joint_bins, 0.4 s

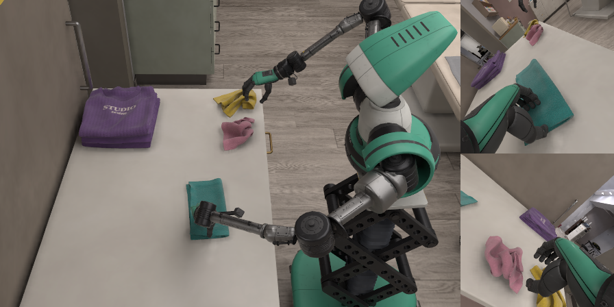R joints 38 121 -60 131 24 -12 80, 410 -422 940, 27 0 -96, 96 3 27, 45, tips 15 17 125, 21 77 126, 4 77 125, -12 77 122, -27 80 109. L joints 76 38 -83 66 114 -59 -69, 570 133 820, 1 -4 -100, -11 99 -4, 44, tips 15 -17 124, 21 -76 125, 4 -76 125, -13 -77 122, -27 -79 109. Torso joints 249. Base. Camera 498 1239 2139, 0 -74 -67, -100 -1 1

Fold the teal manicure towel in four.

128 128 128 128 128 128 128 119 128 128 128 128 128 128 128 128 128 128 128 128 128 128 128 128 126 128 125 128 127 128 107 128 125 128 128 131 128 128 131 128 128 130 128 128 131 128 128 128 128 128
